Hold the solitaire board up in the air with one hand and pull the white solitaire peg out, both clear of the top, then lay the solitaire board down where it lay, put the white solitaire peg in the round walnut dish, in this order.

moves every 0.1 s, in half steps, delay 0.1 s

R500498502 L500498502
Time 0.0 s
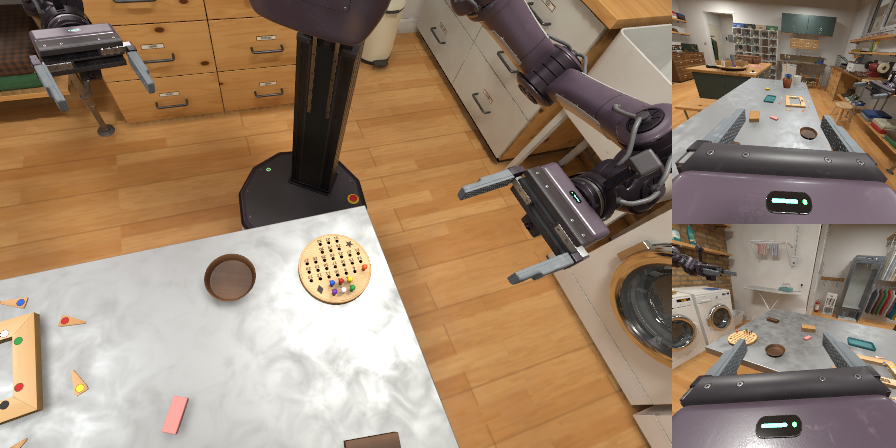C561 R430608354559507420421483441110e404609485 L559593298407507464464501593110e620608396

R500494502 L500494502
R500482502e500482498 L498480504e500482498
R498466504e500464500 L498464504e500464500
R498454504e498456500 L500452504e502454498
R498448504e498458498 L500448504e502456496
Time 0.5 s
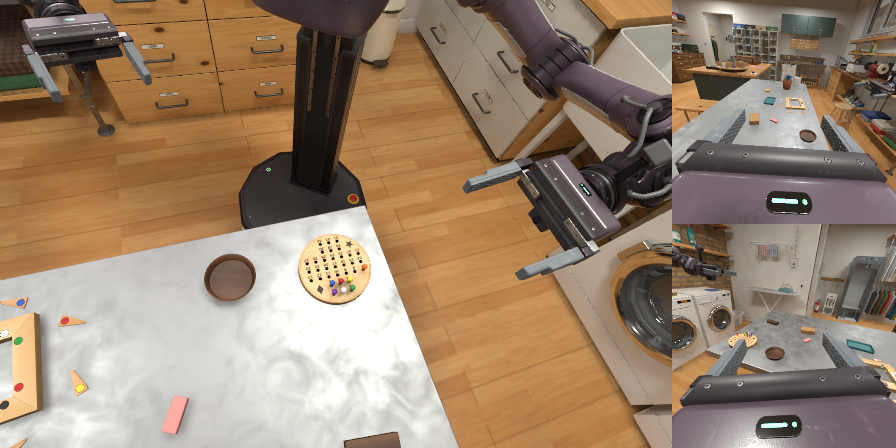C561 R430601354559507420421483441110e404603485 L559586298407507464464501593110e620602396

R500450502e498458496 L498448502e502456496
R500458502e498458498 L498456502e500458498
R500460502e498460498 L500460502e500460498
R498464502e500462498 L500464502e500460500
R498474502e500462500 L500474502e500464502
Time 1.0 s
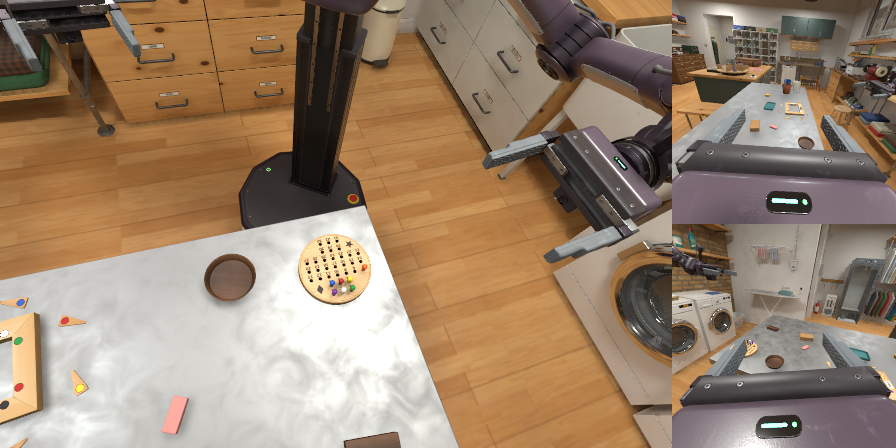C561 R430589354559507420421483441110e403592485 L559574298407507464464501593110e620591396

hold
hold
hold
hold
L498496504
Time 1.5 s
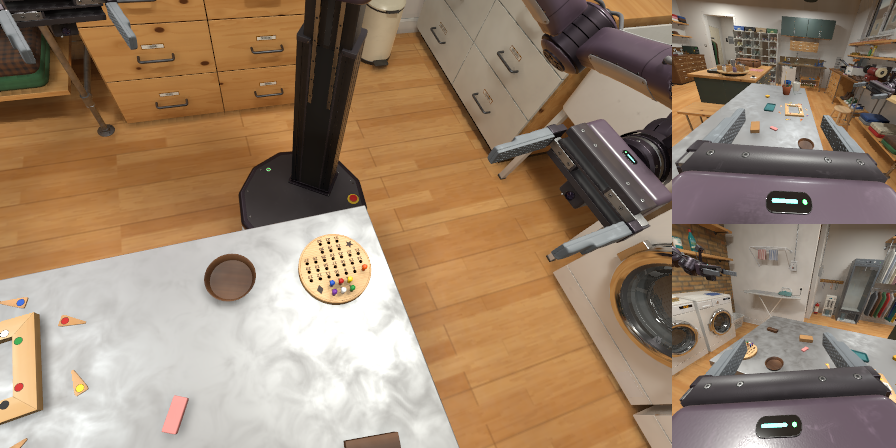C561 R430588354559507420421483441110e403589485 L559573298407507464464501593110e620588396

R502500502500500500495 L499498506500500500478
R509508493502500502500 L497504506502498502500
R520522480504500504500 L493514509505496506462
R532540462508500503500 L488532515511494511500
R543552447511500505500 L482548522516492516460
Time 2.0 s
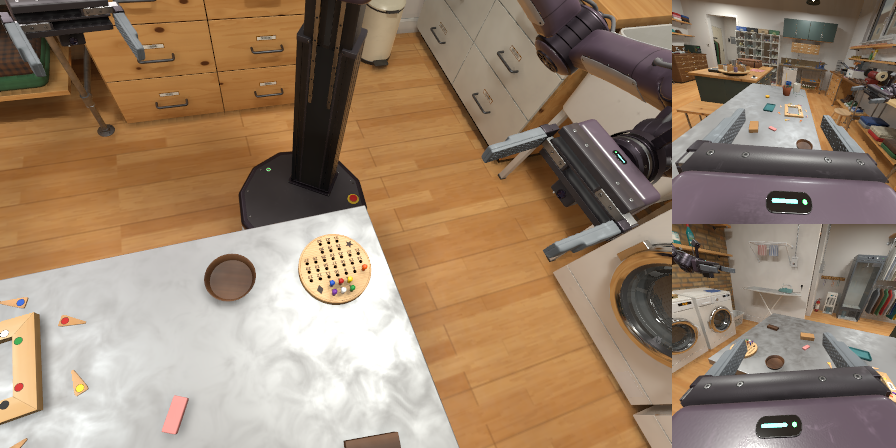C561 R433591350559510420422483440106e402589483 L558575299407505463462497593110e619591398

R548560441513500507500 L479560528520488522500
R554562440515500506495e484528423 L474570535523486524500
R558560444515500508500e502542421 L472576539523486524460
R556550456513500507500e509540431 L476568535520488522460
R534528476 L486538522513494513463e492504541
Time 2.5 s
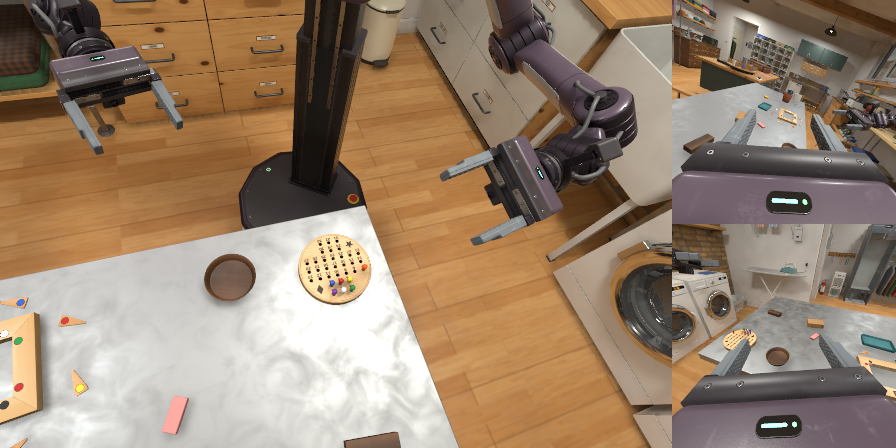C561 R449609333559524423423487438100e397597461 L551595308413494451455468583064e603607417

R510508495502500502500 Le534468521
Le547456509
L500498502e545456507
L498500502500500500494e543454506
R521510490504500502500 L489522513505496506500e516476520
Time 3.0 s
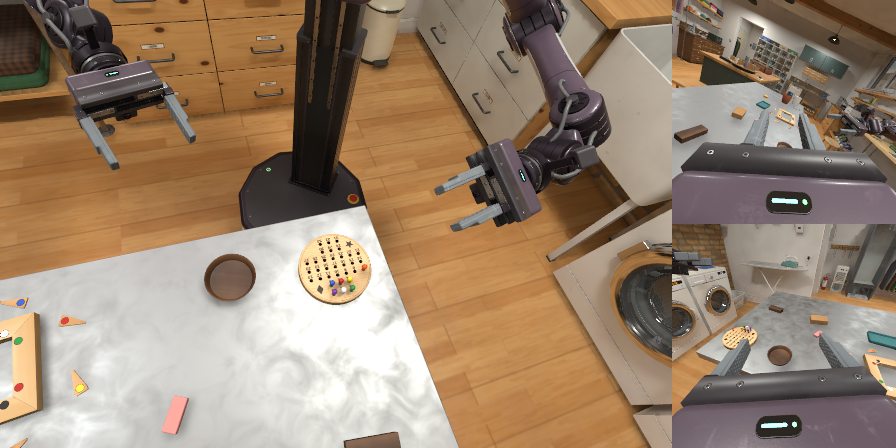C561 R451610332558526423423487437100e397598459 L550597308413494450455465582036e614596421

R555532472511500505500 L475558533516490516500e477512545
R578544462513500507500 L467576546523486524500
R585544463515500506500 L461578554523486524500
R587542471515500508500 L458572561523486524500
R590538478515500508500e548534437 L455564569523486524500
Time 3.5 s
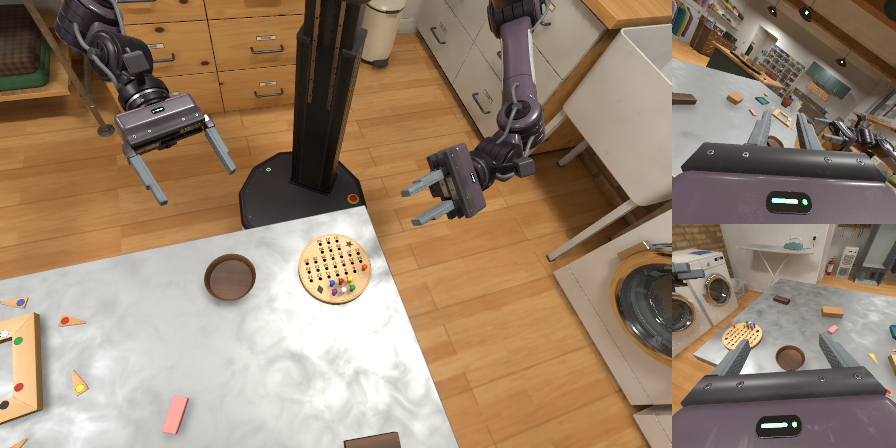C561 R468620323557537426424490436100e403606447 L542614318420489441455445570036e606600433

R593534490517500508500e552532442 L452554575523486524500
R597530502519500510500e550526444 L450548578522486522500
R597528504519500510500e552520442 L450540578525488524500
R594530498519500508500e558516440 L452532577525488524500
R591536488519500508500e562512437 L454526575523486524500
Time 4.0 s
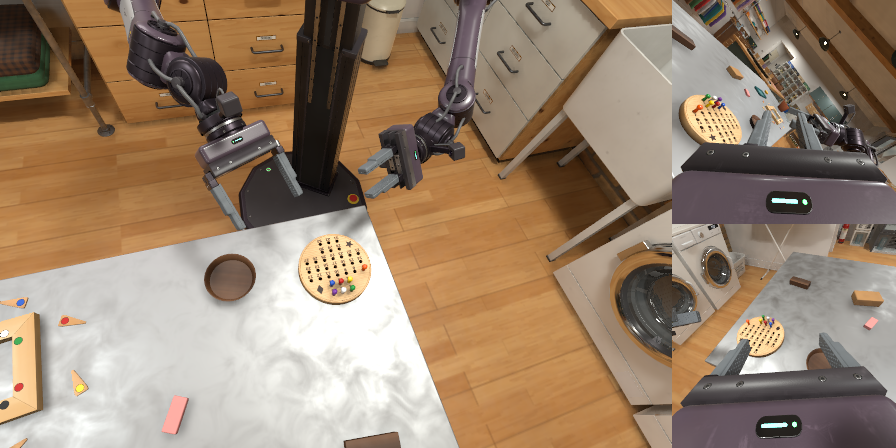C561 R497630321553555435425495434100e420615428 L528628341433487427464420547036e586597458

R586542477517498508500e565506433 L457522571523486524500
R581544471517498508500e568500435 L462526560525488524500
R575544470515500508500e566494439 L467534548522488522500
R560534476513500507500 L475534531518490518500
R541524484509500505500 L484526518511494513500e483500506
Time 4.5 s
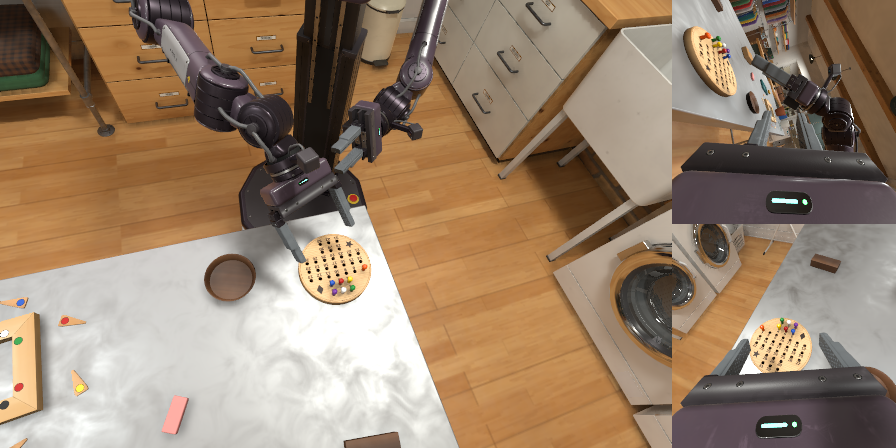C561 R517641314549567444426499433100e434615413 L518636354445490417476407527036e574591469

R521512492 L491514509507496507500e498502500
Le502502498
hold
R498498502
L500500502
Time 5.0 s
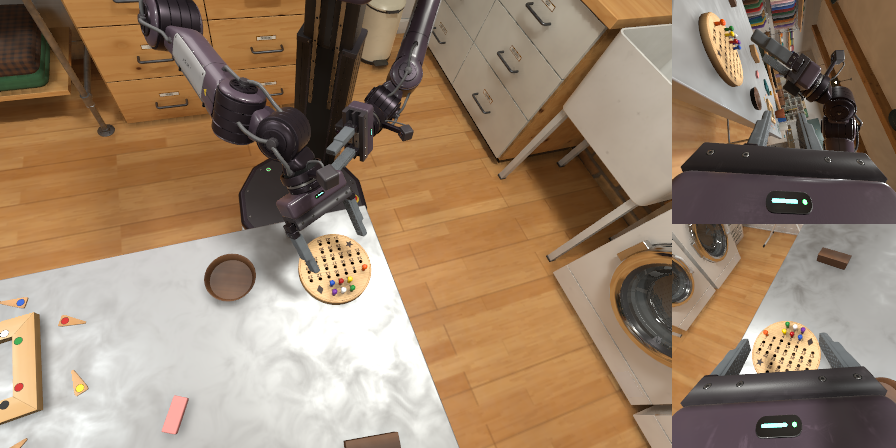C561 R522644312548569446426499433100e440614409 L517638356448491415480404522036e572590470

hold
hold
R498496504 L500498504
hold
R498498502502500500500
L500500502
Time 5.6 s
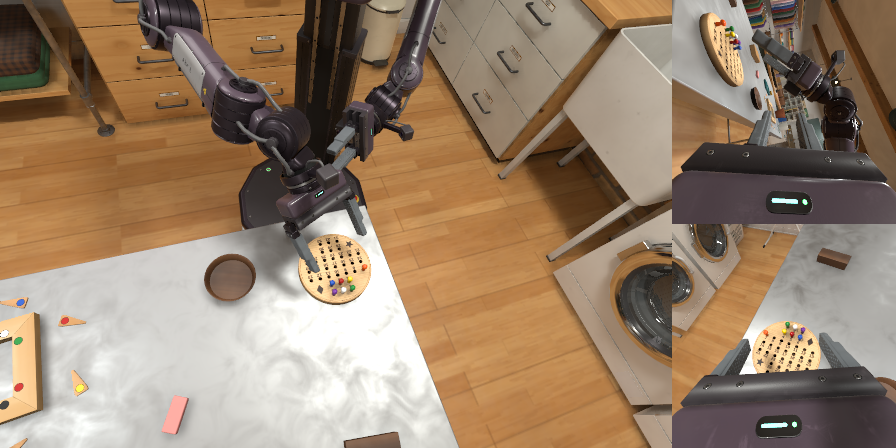C561 R521643312548569446426499433100e439614409 L517639356447492415480404522036e572590470

R500498502
hold
Re483488488
Re467478473
Re462472468
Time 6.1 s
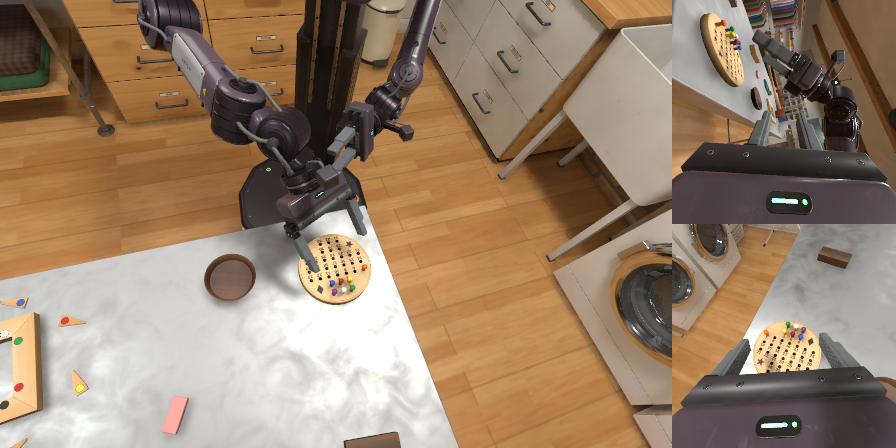C561 R522643312548570447426500433100e438613408 L517639356447492415480404522036e572590470

Re467470469
R506502495e481470468 L498506500502498502500
R513508487502500502500e505478469 L496520498505498506500
R527516473504500504500 L494540497509494511500
R542524459507500505500 L491560493516490516500
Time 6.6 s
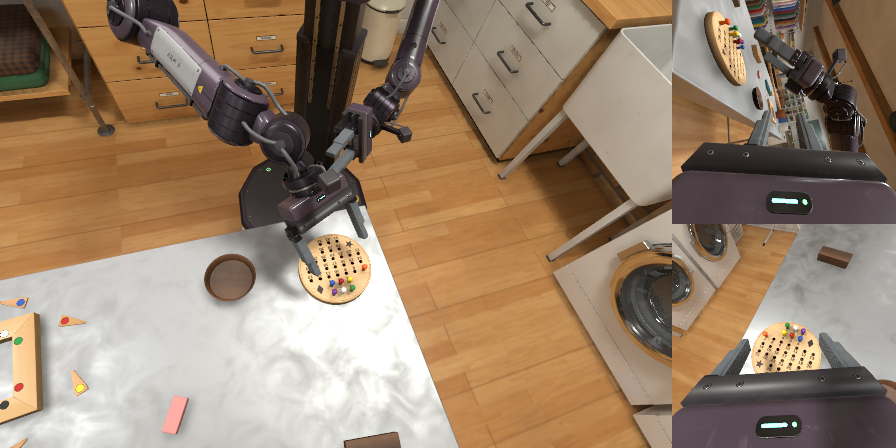C561 R523645309547571447425500433100e435605397 L517642355449492414483403519036e569593468

R545532451507500507500 L489572489520488518500
R543536453507500507500 L489574487520488520500
R532538464505500506500 L487562487516490516500e477530476
R520540480502500504500 L486544485511494511500e495526476
R507538493 L488524481507498505500e502522480
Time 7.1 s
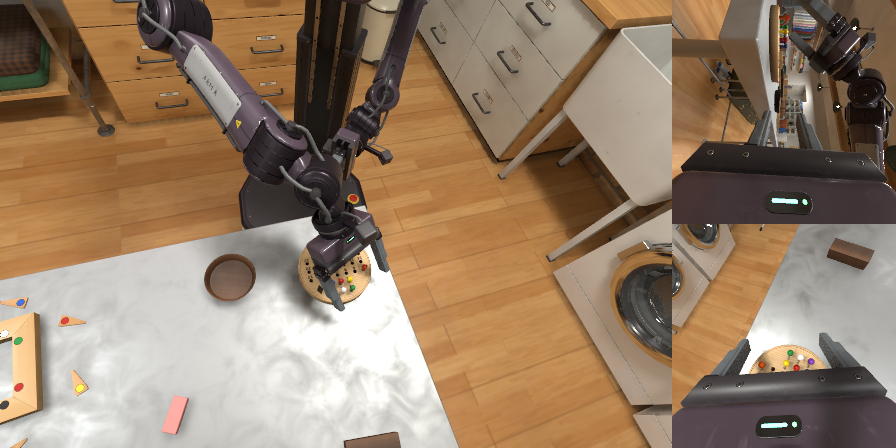C561 R534654298543576452426500433100e450598388 L514659352458498409497400503036e562600464

R497532506 L488508479e502518484
R486520522 L488500479e499514486
R481508532 L488498481e495510486
R480500542 L490498485e495508490
R480500554 L495498490e495506492
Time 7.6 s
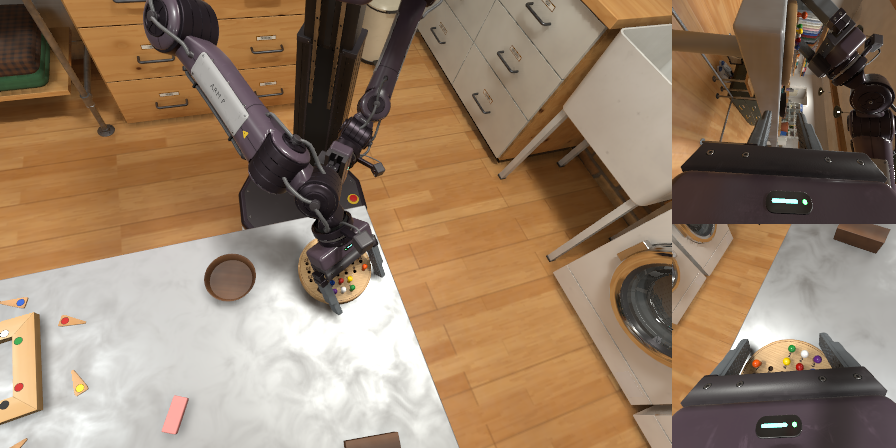C561 R532661301543576452425500433100e447602391 L510662345459500409500400501036e562605458

R478500563 Le498504496
R479500565 L498498500
R480500562
R482500556
R487500546 L500500502
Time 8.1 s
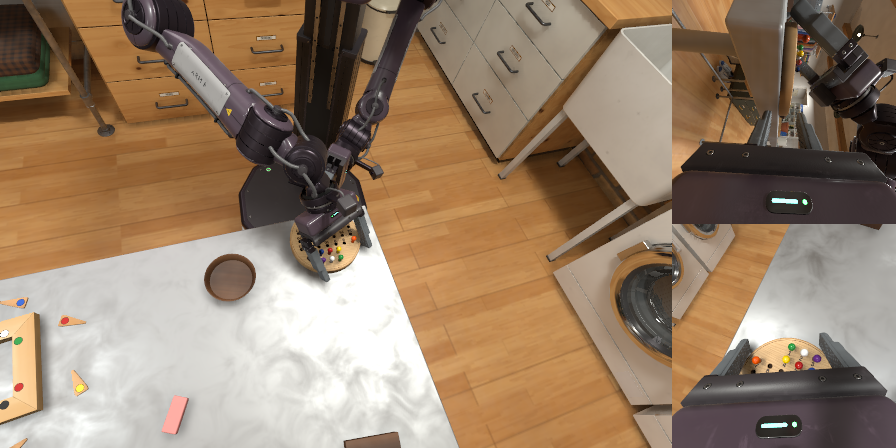C561 R527661316543576451425500433100e437607399 L510662344459500409500400500036e561605458

R491500531e486510522
R496500517
hold
hold
hold
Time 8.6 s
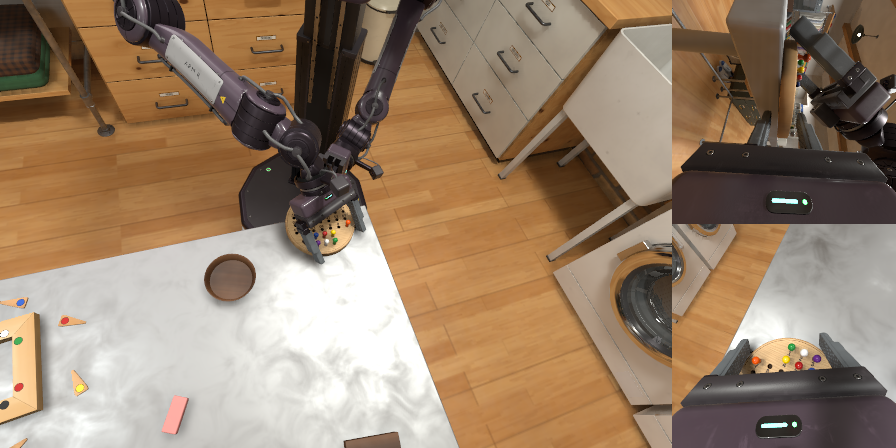C561 R525661323543576452425500433100e433609404 L510662344459500409500400500036e561605458

hold
hold
L498496502
hold
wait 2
R500488502500498500500 L500500502500498500464
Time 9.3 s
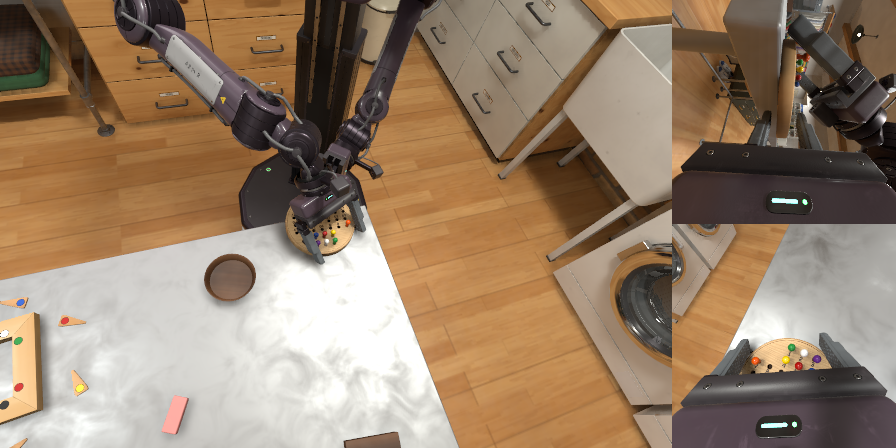C561 R525661323543576452425500433100e433609404 L510662344459500409500400500036e561605458

R500474500500496500490
R500456496500496498485 L498498502500500500500
R498442496500494498464
R494434499498488498500
R488430501498486496460
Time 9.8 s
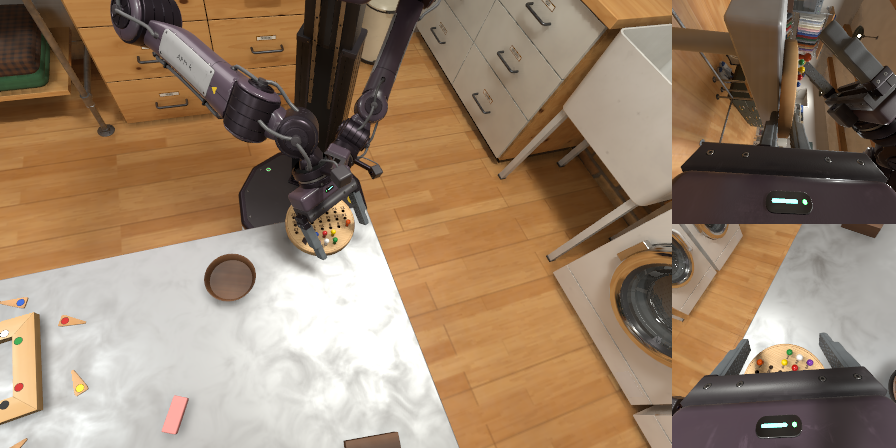C561 R525651322546576454429500430096e432608403 L510662344460500409500400500015e561605458

R482432504498484496460e485490494
R477434506496482496460e485488492 L500496502
R477436506498482496462e481484488 L500488502
R477436506498482496470e482480484 L500478502
R479440506498482496500 L500462502
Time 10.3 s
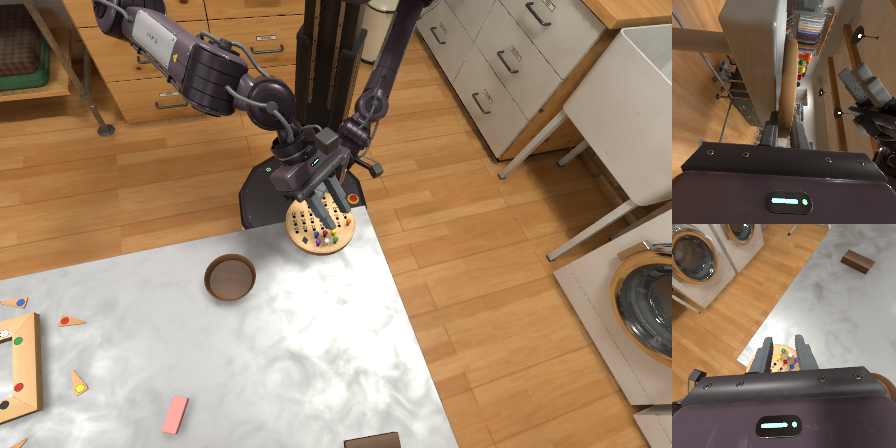C561 R519633323555573459441500419024e427604400 L510660344459500409500400500015e561604459

R483446506498484496500 L500446504
R486460505498488498500 L498436504
R490476505 L500432502
R496488504500496500500 L500434500
L500440502e512480517
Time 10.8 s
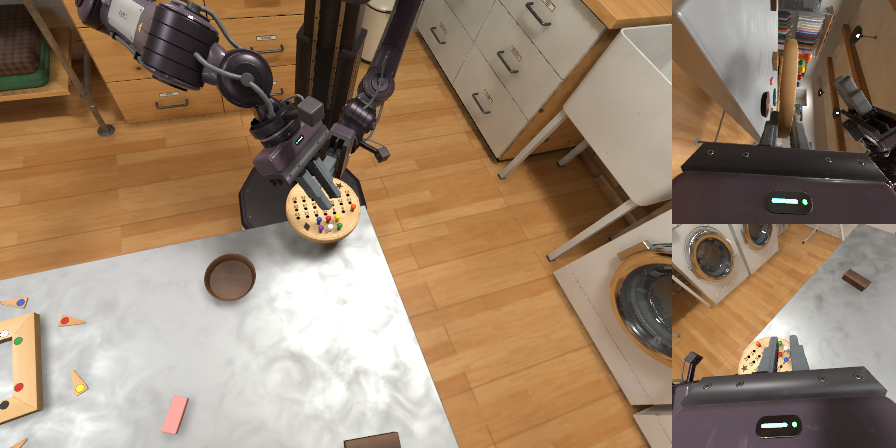C561 R515622324561571464450500414016e423600397 L510645344460501409500400500015e562598465

L500456502e519488508
L500472502e518494502
L500484502e510500499
hold
hold
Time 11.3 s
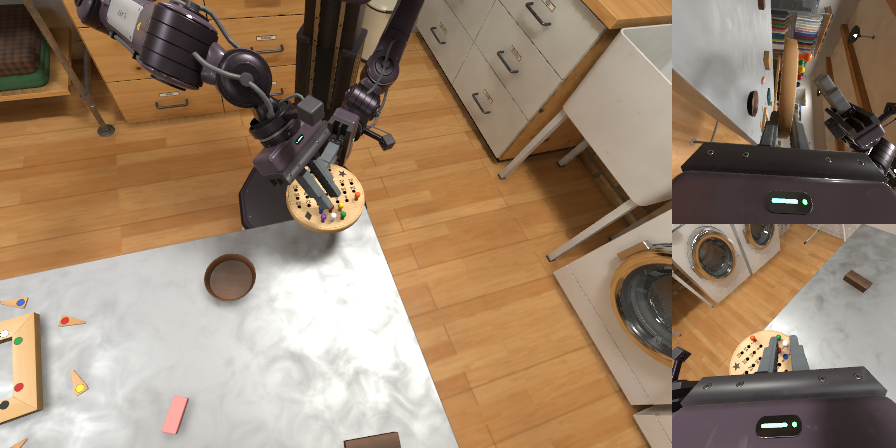C561 R515622324561571465451500413016e423600396 L510637344460500409500400500015e566595468

hold
R504502500500502500500
R508508497500504500500
R512516495500504500500
R513520493500504500500
R512520495500504500500
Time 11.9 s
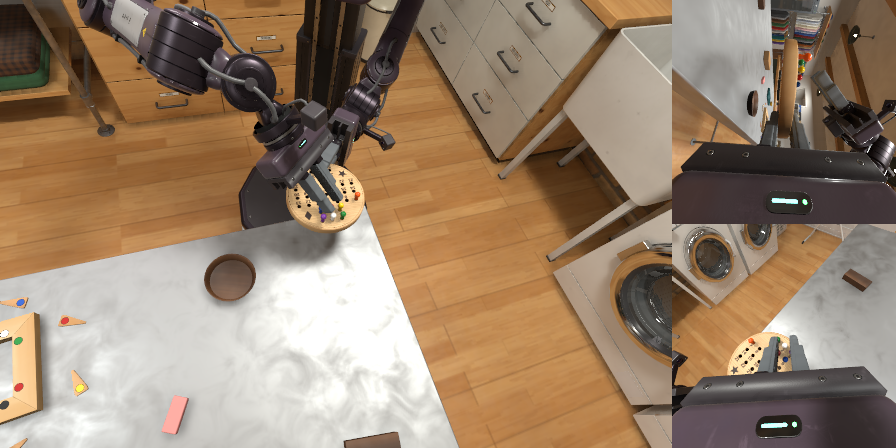C561 R517624323561571464449500414016e425600396 L510637344460500409500400500015e566595468

R508518497
R502516502498502500500
R500514504
R500510502
R500506502
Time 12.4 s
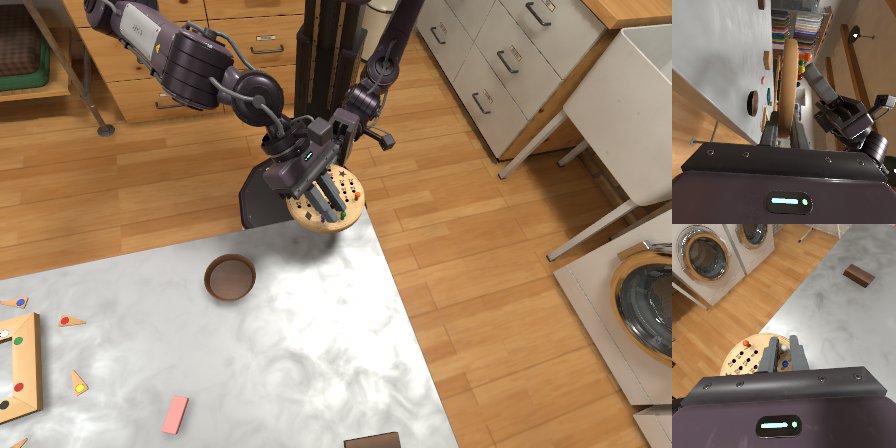C561 R519630322560571462447500415016e426602398 L510637344460500409500400500015e566595468

hold
hold
hold
R500498502500500500497
hold
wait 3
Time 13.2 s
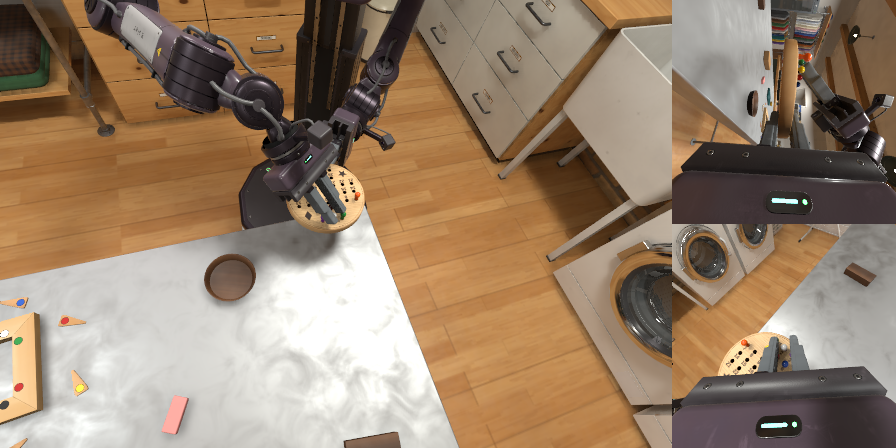C561 R519630322560571462447500415013e426602398 L510637344460500409500400500015e566595468

R500498502500500500497
hold
R500498502500500500497
hold
hold
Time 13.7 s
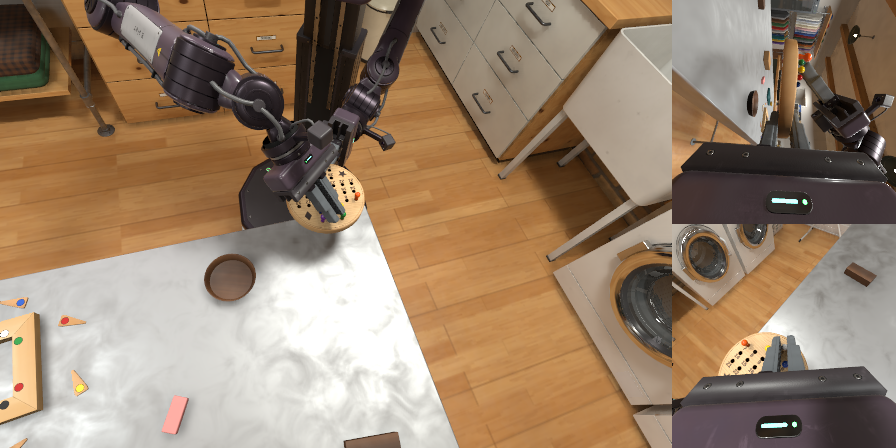C561 R519630322560571462447500415009e426602398 L510637344459500409500400500015e566595468

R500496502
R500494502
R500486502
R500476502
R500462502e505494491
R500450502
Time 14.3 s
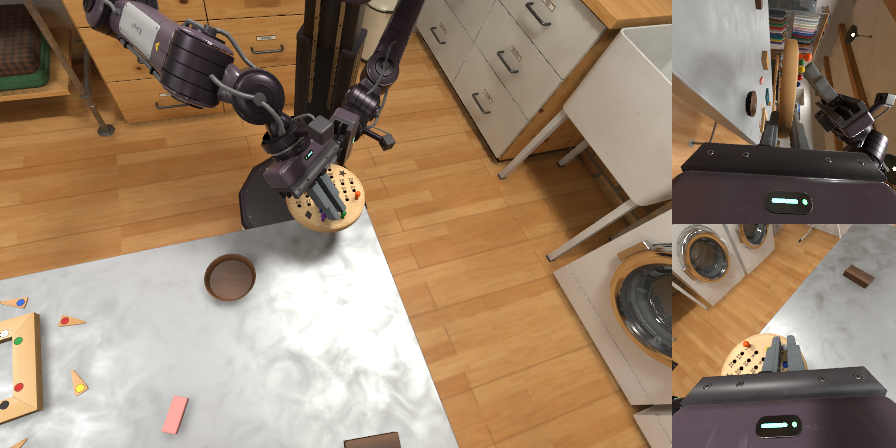C561 R519627322560571462447500415009e426601397 L510637344459499409500400501015e566595467

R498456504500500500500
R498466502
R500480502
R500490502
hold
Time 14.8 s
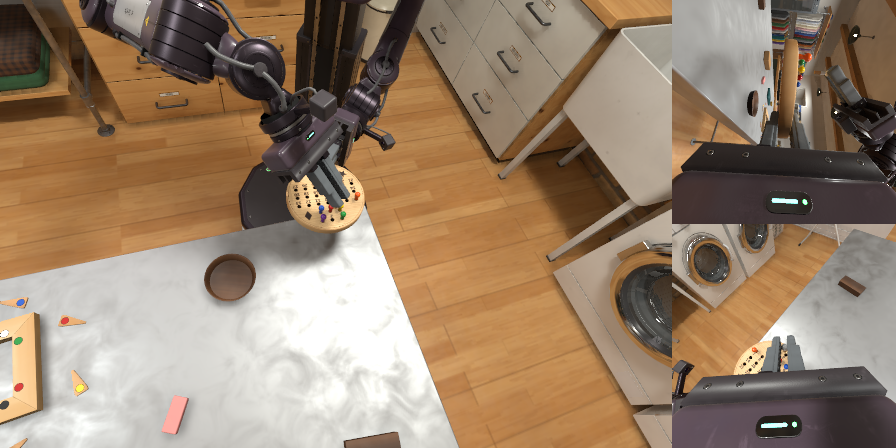C561 R519618322560571462447500415009e427598393 L510637344460500409500400500015e566595468

hold
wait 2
R492500499500502500500 L500508502
R479500492500506500500 L500520502
R462498484500512500500 L498538502
R449498477500518500500 L498552502
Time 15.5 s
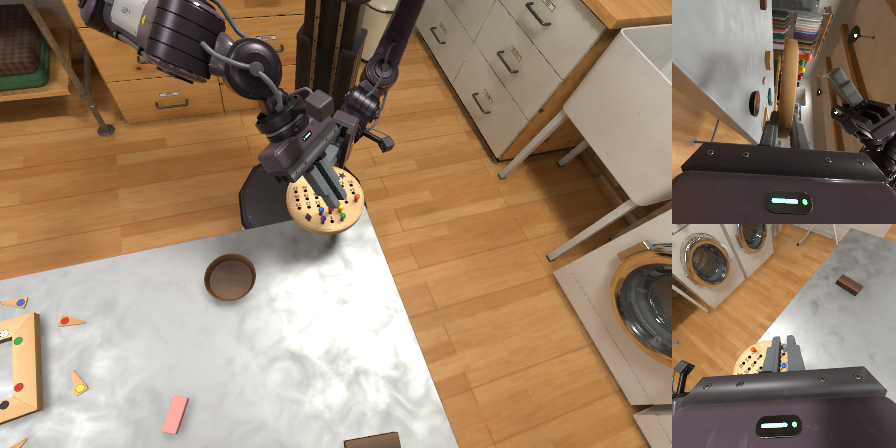C561 R516618320559571461444500417009e425598394 L510640344459500409500400500015e565597466

R441502472500520500500 L500564502
R437506470500520500500 L500566502
R437518470500520500500e480510524 L500558502
R439530472498522500500 L500548502
R441542474498520500500 L500534502
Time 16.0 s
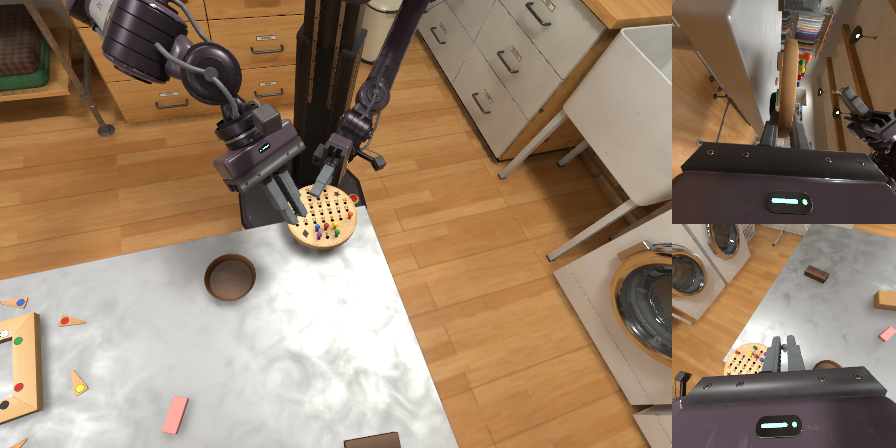C561 R499621312550571450429500429009e418600400 L510657344460500409500400500015e565604459

R441548474500520500500 L502520502
R441552472500520500500 L502510502
R443550474498520500500 L500506502500500500540
R445548476498518500500 L500502502500500500540
R450542479500516500500 L500500502500500500540
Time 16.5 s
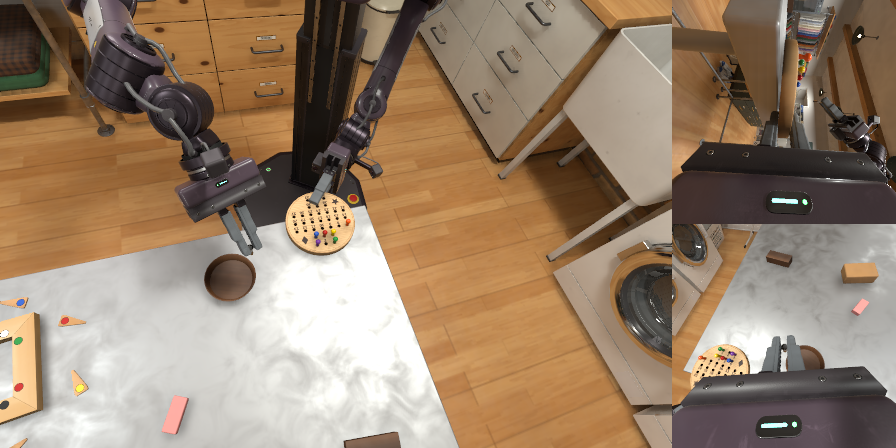C561 R484633304541571442418500442009e414602406 L510662345459500409500400500015e564605458

R462532486500512500500 L500498502500500500540
R477520490500508500500 L500498500498500500540
R489508495 L502500502
R498500500498502502500 L502500504500500500500
L505500512502500498500
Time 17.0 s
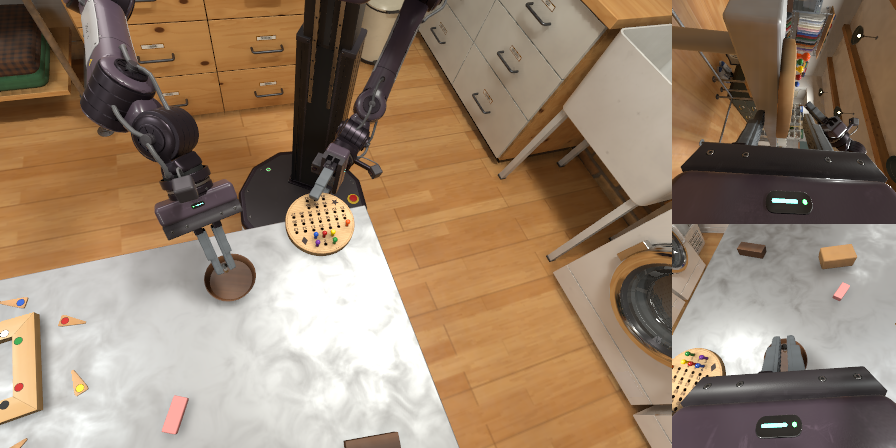C561 R475641300536571439413501450009e413602409 L510662344459500409500400500055e564605457

R502498504500500500500 L508498519499502494500
L513498529501504488500
L516498535500504482500
L514496535501506476500e521474524
L509494527503508472500
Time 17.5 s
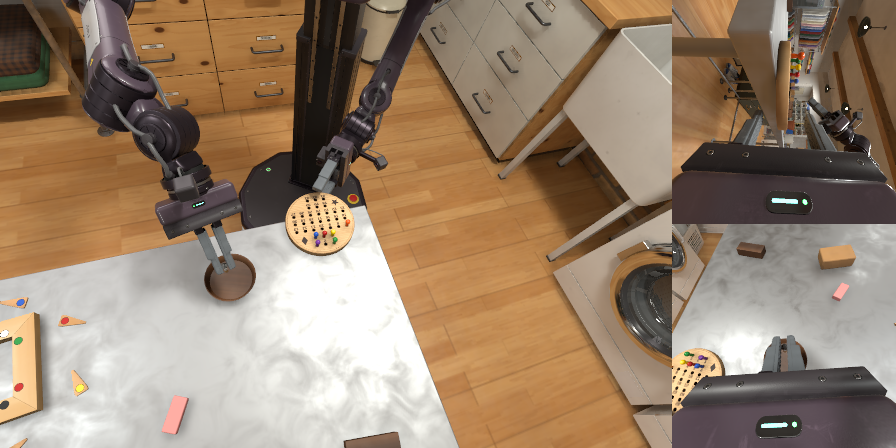C561 R475641300535571438413500451009e413603409 L512662350458504409491400500060e568601461

L506492521503508468500
L506492517500508466504
L507494513500508466500
L505494512502508466508
L505496510502508466500
